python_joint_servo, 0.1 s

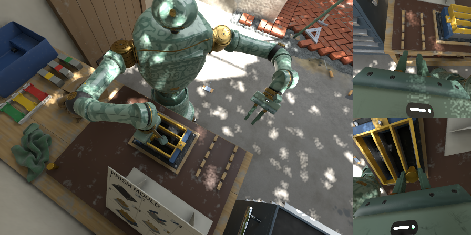R joints 110 42 -75 103 -134 138 -35, 511 -199 156, 0 0 -100, 71 -71 0, 31. L joints 78 70 -47 114 -101 76 -37, 543 250 161, 42 -60 -69, -82 -57 -1, 24. Torso joints 207. Base. Camera 743 -165 815, -40 13 -91, 25 97 3
right.servo_j([1.914, 0.727, -1.302, 1.789, -2.342, 2.406, -0.607])
right.gripper.move(0.031)
left.servo_j([1.359, 1.224, -0.813, 1.994, -1.760, 1.332, -0.643])
left.gripper.move(0.024)
torso.move(0.207)
base.move(0.000, 0.000, 0.000)

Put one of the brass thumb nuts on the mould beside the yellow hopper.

right.servo_j([1.933, 0.563, -1.320, 1.656, -2.348, 2.378, -0.560])
right.gripper.move(0.000)
left.servo_j([1.358, 1.224, -0.812, 1.994, -1.758, 1.331, -0.643])
